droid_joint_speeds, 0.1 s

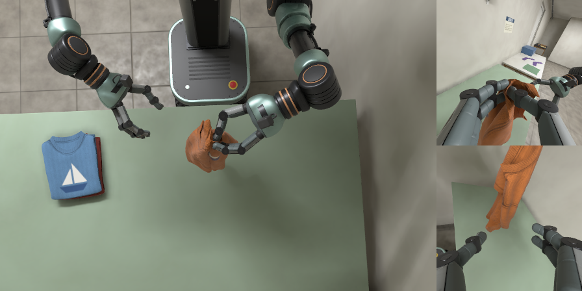R joints -20 25 128 59 -55 19, 436 -152 344, 57 64 -51, 82 -36 45, 76, tips 0 -47 146, 12 46 147, -12 46 147. L joints 9 -5 119 57 -85 53, 510 16 482, 39 -87 -30, -87 -45 18, 0, tips 0 4 142, 12 -8 145, -12 -9 145. Torso joints 945. Base. Camera 568 10 1215, -6 1 -100, 5 100 1

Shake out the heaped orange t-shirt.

[-0.14, -0.09, -0.05, 0.38, 0.34, 0.16, 0.45, 0.000, 0.019, 0.000, 0.000, -0.014, 0.000, 0.000, -0.014, 0.000, 0.00, 0.00, 0.00, 0.00, 0.00, 0.00, 1.00, 0.000, 0.000, 0.000, 0.000, 0.000, 0.000, 0.000, 0.000, 0.000, 0.000, 0.000, 0.000, 0.00]
